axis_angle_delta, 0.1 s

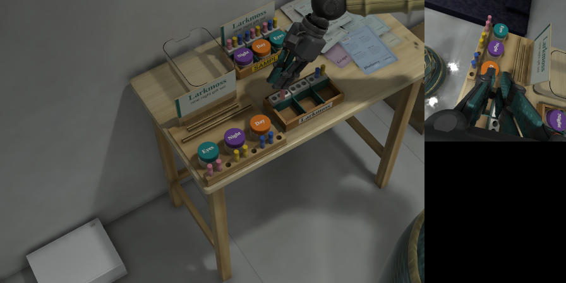R 714 74 170, -10 57 -82, 99 17 0, 12. Camera -190 521 1324, 56 -16 -81, -35 -93 -6

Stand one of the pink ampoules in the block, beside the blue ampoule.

position: 2.3 -4.6 -0.5; rotation: -0.98 -0.05 -0.17 0.2; gripper: 0.8
